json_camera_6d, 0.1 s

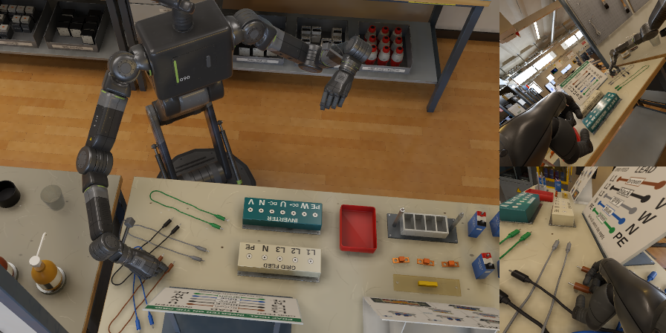R -306 318 1825, 23 18 96, 83 47 -29, 10, tips 18 29 106, 17 65 108, 7 43 74, -10 40 66, -21 39 59. L 255 -196 1848, -23 79 58, 45 -44 78, 10, tips 17 -29 106, 18 -65 107, 6 -43 74, -10 -40 66, -22 -39 59. Base. Camera 1716, 1 -53 -85
{"right": {"position": [-0.306, 0.318, 1.825], "rotation": [0.506, -0.861, 0.046, 0.832, 0.474, -0.289], "gripper": 0.010, "thumb": [0.018, 0.029, 0.106], "index": [0.017, 0.065, 0.108], "middle": [0.007, 0.043, 0.074], "ring": [-0.010, 0.040, 0.066], "little": [-0.021, 0.039, 0.059]}, "left": {"position": [0.255, -0.196, 1.848], "rotation": [-0.862, -0.438, 0.256, 0.453, -0.438, 0.777], "gripper": 0.010, "thumb": [0.017, -0.029, 0.106], "index": [0.018, -0.065, 0.107], "middle": [0.006, -0.043, 0.074], "ring": [-0.010, -0.040, 0.066], "little": [-0.022, -0.039, 0.059]}, "base": [0.000, 0.000, 0.000]}

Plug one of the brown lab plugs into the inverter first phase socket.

{"right": {"position": [-0.306, 0.319, 1.829], "rotation": [0.506, -0.862, 0.045, 0.833, 0.474, -0.285], "gripper": 0.010, "thumb": [0.017, 0.030, 0.106], "index": [0.017, 0.064, 0.108], "middle": [0.006, 0.044, 0.073], "ring": [-0.010, 0.040, 0.066], "little": [-0.021, 0.039, 0.059]}, "left": {"position": [0.255, -0.196, 1.847], "rotation": [-0.862, -0.438, 0.255, 0.453, -0.438, 0.776], "gripper": 0.011, "thumb": [0.017, -0.029, 0.106], "index": [0.017, -0.064, 0.108], "middle": [0.006, -0.043, 0.074], "ring": [-0.010, -0.040, 0.066], "little": [-0.022, -0.039, 0.060]}, "base": [0.000, 0.000, 0.000]}
